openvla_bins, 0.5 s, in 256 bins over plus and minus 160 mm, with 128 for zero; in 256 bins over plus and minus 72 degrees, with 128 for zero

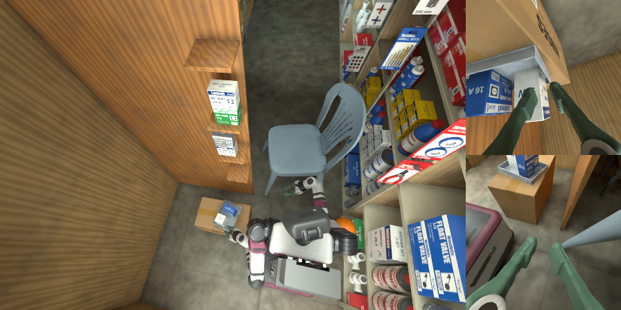R 384 264 1538, -66 39 64, 10 -79 60, 22. L -37 528 1502, -53 -1 85, -48 82 -29, 22. Camera 1888, -11 -46 -88

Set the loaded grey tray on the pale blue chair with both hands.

130 135 141 128 128 128 57 129 135 140 128 128 128 57
